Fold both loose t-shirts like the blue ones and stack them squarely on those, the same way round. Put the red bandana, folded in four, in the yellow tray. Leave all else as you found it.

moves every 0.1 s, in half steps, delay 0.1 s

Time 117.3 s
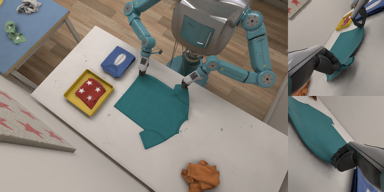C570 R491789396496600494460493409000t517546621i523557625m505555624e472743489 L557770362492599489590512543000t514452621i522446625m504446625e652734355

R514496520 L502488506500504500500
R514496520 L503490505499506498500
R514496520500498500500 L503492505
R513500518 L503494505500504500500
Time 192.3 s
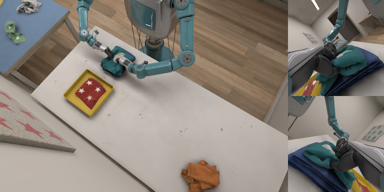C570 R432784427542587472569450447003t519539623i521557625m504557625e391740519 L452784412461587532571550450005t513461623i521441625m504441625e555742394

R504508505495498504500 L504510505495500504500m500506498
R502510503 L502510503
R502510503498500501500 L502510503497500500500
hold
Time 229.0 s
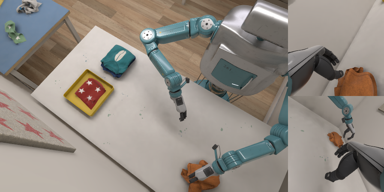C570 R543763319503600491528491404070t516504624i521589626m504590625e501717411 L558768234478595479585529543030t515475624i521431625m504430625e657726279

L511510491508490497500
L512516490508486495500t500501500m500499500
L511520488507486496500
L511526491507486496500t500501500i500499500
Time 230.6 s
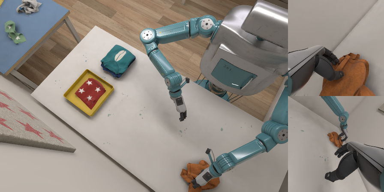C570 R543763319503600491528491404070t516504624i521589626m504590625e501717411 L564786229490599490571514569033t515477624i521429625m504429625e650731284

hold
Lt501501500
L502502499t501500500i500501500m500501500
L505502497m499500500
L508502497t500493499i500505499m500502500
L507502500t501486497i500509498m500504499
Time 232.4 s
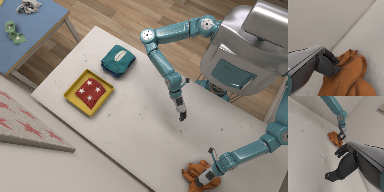C570 R543763319503600491528491404070t516504624i521589626m504590625e501717411 L568787230490599490571514569001t517458621i521443624m504441624e655732282

hold
hold
L502496503
L507490507498502501500
L512484511498504501500
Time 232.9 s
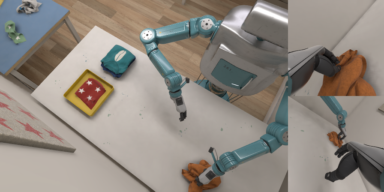C570 R543763319503600491528491404070t516504624i521589626m504590625e501717411 L569786231490599490572514568000t517458621i521443624m504442624e657732282

L513478516497506502500
L513476516497506502500
L514476517497506502500
L514476517498506504500
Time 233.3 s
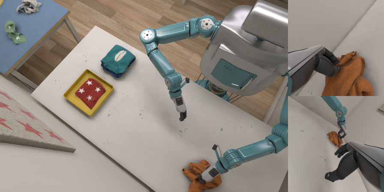C570 R543763319503600491528491404070t516504624i521589626m504590625e501717411 L571781234488599488574517565000t517458621i521443624m504442624e664732280

L513476516
L513476516498504501500
L511476517496506501500
L510480512497506502500
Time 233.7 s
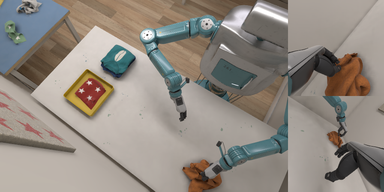C570 R543763319503600491528491404070t516504624i521589626m504590625e501717411 L574776238486598486576520562000t517458621i521443624m504442624e670731279

L508486509
L503494505500502500500
L501498502
hold
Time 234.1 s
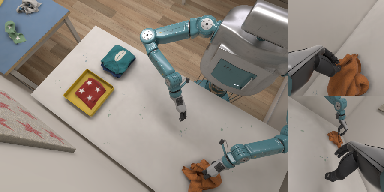C570 R543763319503600491528491404070t516504624i521589626m504590625e501717411 L575774239485598485577521560000t517458621i521443624m504442624e672731279

hold
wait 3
L501492502498500501500
L502484503497502502500
L503476505496504505500
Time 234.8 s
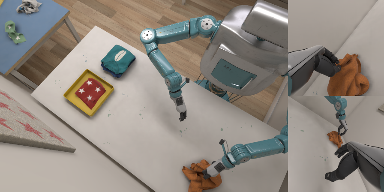C570 R543763319503600491528491404070t516504624i521589626m504590625e501717411 L575773239485598485577522560000t517458621i521443624m504442624e672731279

L502468506494504506500
L502460511493504507500
L503452512491506508500
L504446514490506511500e524484494
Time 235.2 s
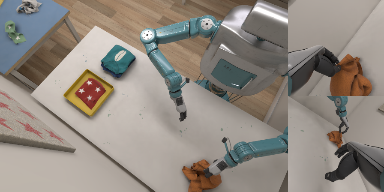C570 R543763319503600491528491404070t516504624i521589626m504590625e501717411 L575766241480596481578528556000t517458621i521443624m504442624e676729278

L503442515489506512500
L502440518489508512500
L501442521488508510500
L501442523486508511500
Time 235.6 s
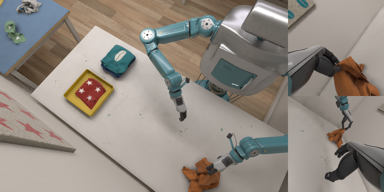C570 R543763319503600491528491404070t516504624i521589626m504590625e501717411 L576753244471592474578539549000t517458621i521443624m504442624e681727277

L501444523487508513500
L501446523489508512500
L500446522490506511500
L499446524492506513500
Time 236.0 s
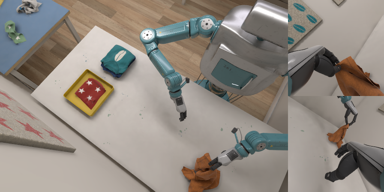C570 R543763319503600491528491404070t516504624i521589626m504590625e501717411 L575741249461586468576550541000t517458621i521442624m504442624e685726277

L499446527492508513500
L497450528493508512500
L494450530493508512500e504488495
L493450533492508513500
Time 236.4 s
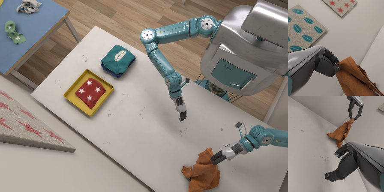C570 R543763319503600491528491404070t516504624i521589626m504590625e501717411 L574730255452581465574559534000t517458621i521443624m504442624e686724277

L492450536492508513500
L491450537493508512500
L490452540493508512500
L488454541492508513500
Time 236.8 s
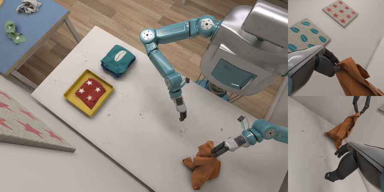C570 R543763319503600491528491404070t516504624i521589626m504590625e501717411 L572719262443574464570567526000t517458621i521443624m504442624e685723276

L487454542492506513500
L485456543492506513500
L486456545492508513500
L487460542493508512500
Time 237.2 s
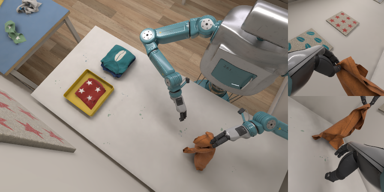C570 R543763319503600491528491404070t516504624i521589626m504590625e501717411 L569709271435566462564574519000t517458621i521443624m504442624e681724276

L487466539494506509500
L487472535495506508500
L490478528495504508500e483496499
L493482522497504507500
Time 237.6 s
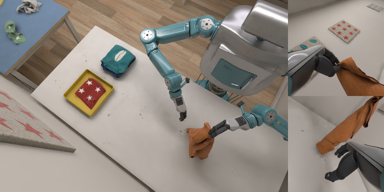C570 R543763319503600491528491404070t516504624i521589626m504590625e501717411 L566702279429560463560579513000t517458621i521443624m504442624e676724276

L495486515498502504500
L497492509
L498498504498500501500
L500500500
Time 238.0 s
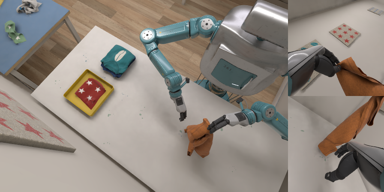C570 R543763319503600491528491404070t516504624i521589626m504590625e501717411 L565699282427558463558581511000t517458621i521443624m504442624e675724276

hold
hold
hold
E500488
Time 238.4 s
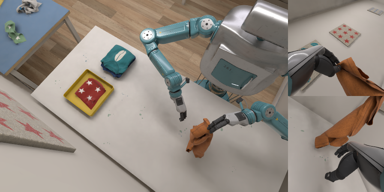C570 R543763319503600491528491404070t516504624i521589626m504590625e501717411 L565699282427557463558581510000t517458621i521443624m504442624e675724276

E500464
E500440
E500431
E500444
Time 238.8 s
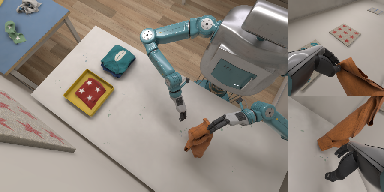C570 R543763319503600491528491404070t516504624i521589626m504590625e501717411 L565699282427557463558581510000t517458621i521443624m504442624e675724276

hold
hold
hold
hold
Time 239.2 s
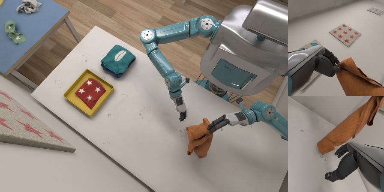C570 R543763319503600491528491404070t516504624i521589626m504590625e501717411 L565699282427557463558581510000t517458621i521443624m504442624e675724276

hold
hold
hold
hold
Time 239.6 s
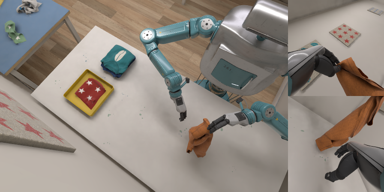C570 R543763319503600491528491404070t516504624i521589626m504590625e501717411 L565699282427557463558581510000t517458621i521443624m504442624e675724276

hold
hold
hold
hold
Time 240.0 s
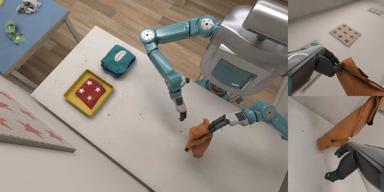C570 R543763319503600491528491404070t516504624i521589626m504590625e501717411 L565699282427557463558581510000t517458621i521443624m504442624e675724276

hold
hold
hold
hold
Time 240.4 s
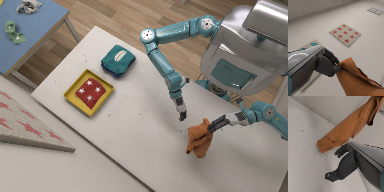C570 R543763319503600491528491404070t516504624i521589626m504590625e501717411 L565699282427557463558581510000t517458621i521443624m504442624e675724276

hold
hold
hold
hold
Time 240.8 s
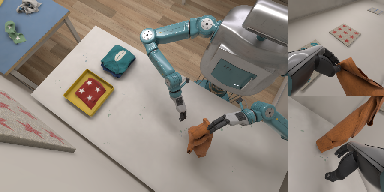C570 R543763319503600491528491404070t516504624i521589626m504590625e501717411 L565699282427557463558581510000t517458621i521443624m504442624e675724276

hold
hold
hold
hold
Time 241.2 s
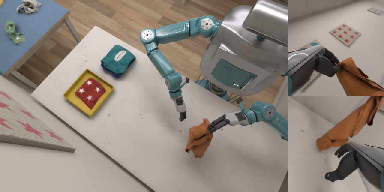C570 R543763319503600491528491404070t516504624i521589626m504590625e501717411 L565699282427557463558581510000t517458621i521443624m504442624e675724276

hold
hold
hold
hold
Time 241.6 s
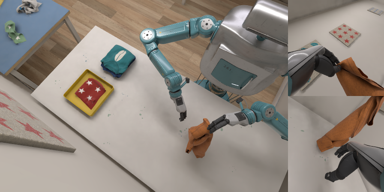C570 R543763319503600491528491404070t516504624i521589626m504590625e501717411 L565699282427557463558581510000t517458621i521442624m504442624e675724276

hold
hold
hold
hold
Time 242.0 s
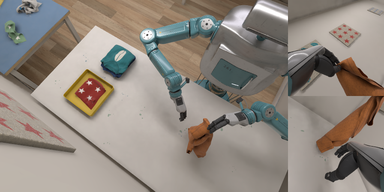C570 R543763319503600491528491404070t516504624i521589626m504590625e501717411 L565699282427557463558581510000t517458621i521442624m504442624e675724276

hold
hold
hold
hold
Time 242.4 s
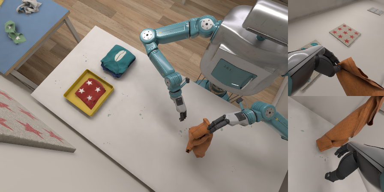C570 R543763319503600491528491404070t516504624i521589626m504590625e501717411 L565699282427557463558581510000t517458621i521442624m504442624e675724276

hold
hold
R500496500498502497500
R498490501494504494500t500501500i500499500m500499500
R498484501492506491500
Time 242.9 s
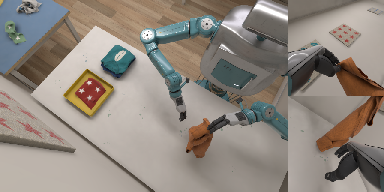C570 R543762319504599490527490404070t516504624i521589626m504590625e501717412 L565699282427557463558581510000t517458621i521442624m504442624e675724276

R497480499490506488500t500502500i500501500
R497476499486508483500t500501500i500499500m500499500
R496474501482512480500t500501500i500498500m500498500
R494470499481514479500i500498500
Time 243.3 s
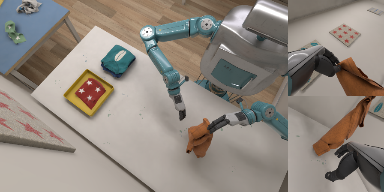C570 R543758318513597481520479404068t516506624i521589626m504588625e501716418 L565699282427557463558581510000t517458621i521442624m504443624e675724276

R496468498479514475500t500502500i500498500m500498500
R495466496478514474500
R495468496479514475500i500498500m500498500
R496468493478514476500i500499500m500499500
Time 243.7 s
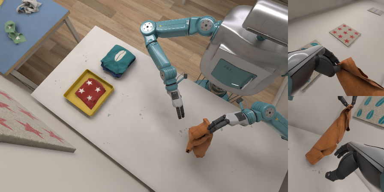C570 R542750317527590465504462407064t516507624i521586625m504586625e502716425 L565699282427557463558581510000t517458621i521442624m504443624e675724276

R497470492476516475500t499502500i500498500m500498500
R496472493478516474500i500499500m500499500
R497472492478514474500t500502500i500498500m500498500
R498472489479514475500m500499500
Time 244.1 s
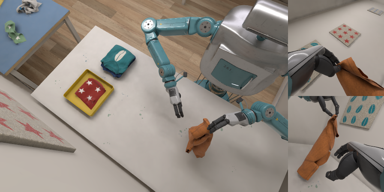C570 R542743315538576448486449415061t515509624i521585625m504585625e504719430 L565699282427557463558581510000t517458621i521442624m504443624e675724276

R498472489479514475500t500502500i500498500m500498500
R498474489478514476500t500505500i500498500
R500474488476514475500t500502501m500498500
R498476487478516474500
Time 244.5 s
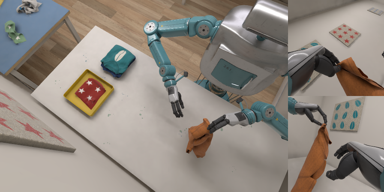C570 R542737312544559433468440426056t515512624i521583625m504583625e510732432 L565699282427557463558581510000t517458621i521442624m504443624e675724276

R498476487479516475500m500499500
R500476486478516476500t500505500i500497500m500499500
R499476484476516475500t500501500i500498500m500498500
R501478483478516474500t500503500i500497500
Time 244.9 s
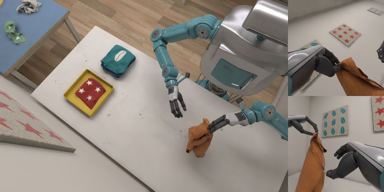C570 R541731309545539420449437441052t515514625i521581625m504582625e522750430 L565699282427557463558581510000t517458621i521442624m504443624e675724276

R502480482479516475500t500507499i500494499m500496499
R507480478478516476500t500500499i500499500m500499500
R511480474478514476500t500500499
R516480470480512477500t500497500
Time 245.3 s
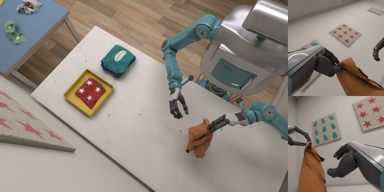C570 R542725304541517410432440457046t515517624i521577625m504579625e541765421 L565699282427557462558581510000t517458621i521442624m504443624e675724276

R517484467481512479500m500499500
R516488470485512481500m500499500
R517490475489510486500
R511492481491506489500
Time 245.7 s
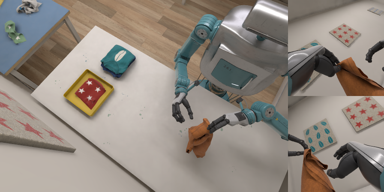C570 R545721298534501406420447471049t515515624i521579625m504579625e560772410 L565699282427557462558581510000t517458621i521442624m504443624e675724276

R507494486493504493500
R505496492
R503498498499500498500
hold
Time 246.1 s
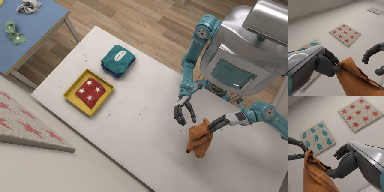C570 R547720295532495405417450475049t515515624i521579625m504578625e566773406 L565699282427557462558581510000t517458621i521442624m504443624e675724276

hold
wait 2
R498500501
hold
hold
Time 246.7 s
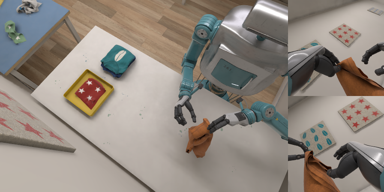C570 R546720295532495405417450475049t515515624i521579625m504578625e565773407 L565699282427557463558581510000t517458621i521442624m504443624e675724276

hold
R502500496t500501500i500499500
R503500491
R505500482t500505500i500497500m500498500
R507500474t500502500i500498500
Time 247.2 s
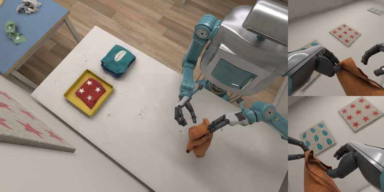C570 R547720293532495405417450475047t515516624i521578626m504578625e566773405 L565699282427557462558581510000t517458621i521442624m504443624e675724276

R509500470t500505500i500496500
R509500470t500500501i500499500m500499500
R509500473t500499500
R509498473t500499500m500499500
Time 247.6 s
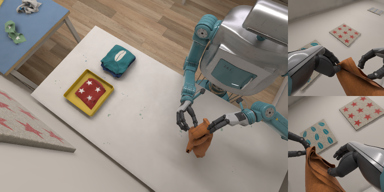C570 R549720287532495405417450475042t515518625i521575626m504576625e568772399 L565699282427557462558581510000t517458621i521442624m504443624e675724276

R508500476e503496479
R507500478e500496481
R506498484e498496487
R504500488e499496491
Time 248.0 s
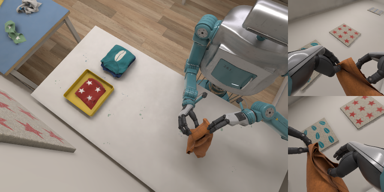C570 R551720283532495405417450475042t515518624i521575626m504576625e568771395 L565699282427557462558581510000t517458621i521442624m504443624e675724276

Re499498496
hold
hold
Rt500503500i500497500m500497500
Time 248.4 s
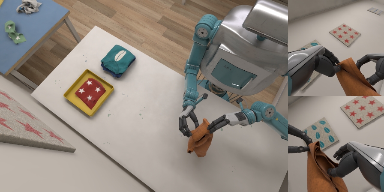C570 R551720282532495405417450475042t515518624i521575626m504576625e568771394 L565699282427557463558581510000t517458621i521442624m504443624e675724276

Rm500499500
Rt500510499i500494499m500497500
Rt500502500i500498500m500499500
Rt500507499i500495499m500497499
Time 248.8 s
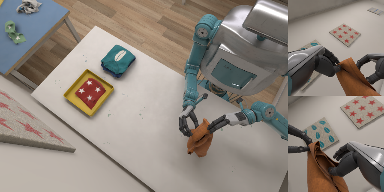C570 R551720282532495405417450475032t515525624i521570625m504573625e568771394 L565699282427557463558581510000t517458621i521442624m504443624e675724276

R503500501t500498500i500501500m499500500
R503502501t500504500i500497500m500498500
R503502501t500499501i500500501
Rt500501500i500498500m500496500
